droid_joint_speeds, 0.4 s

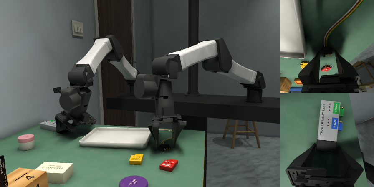R joints 3 58 66 61 115 -78, 520 -386 21, -5 -42 -90, -99 13 0, 75. L joints 29 72 32 67 106 60, 537 50 14, 26 18 -95, -53 85 1, 49. Camera 1193 294 293, -88 -44 -16, -44 90 -3

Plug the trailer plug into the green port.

[-0.02, 0.02, 0.00, -0.03, 0.00, -0.01, 0.01, 0.01, -0.07, 0.14, -0.09, 0.01, 0.03, 0.34]
